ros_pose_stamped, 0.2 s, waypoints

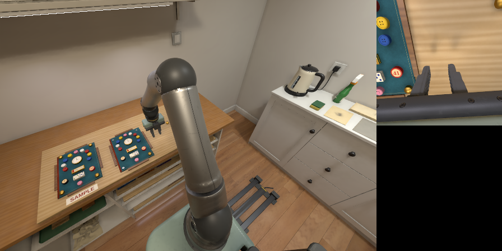R 551 -37 77, 0 0 -100, 0 -100 0, 31. Base. Camera -1 105 700, 58 -39 -72, -56 -83 0
pose: {position: {x: 0.5513, y: -0.0374, z: 0.0774}, orientation: {x: -1.000, y: -0.001, z: 0.001, w: 0.001}}
gripper: {position: 0.0307}
base: {forward: 0.0000, left: 0.0000, turn_left: 0.000}

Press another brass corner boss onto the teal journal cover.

pose: {position: {x: 0.5917, y: -0.0849, z: 0.0774}, orientation: {x: -1.000, y: -0.001, z: 0.000, w: 0.000}}
